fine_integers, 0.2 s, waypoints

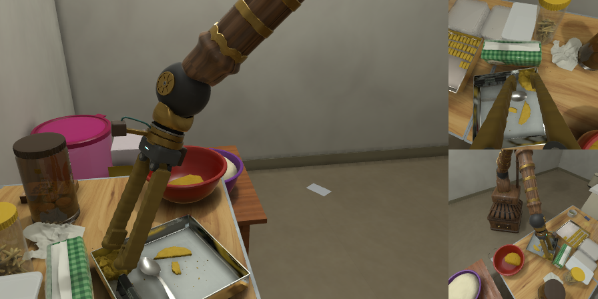R 903 572 58, 15 44 -89, 94 -33 0, 44. Camera 426 906 539, 52 -73 -44, -81 -58 1
90301,57177,5807,-22915,-16226,-5645,4389

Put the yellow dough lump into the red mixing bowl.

90347,57102,4351,-22917,-16213,-5696,4389
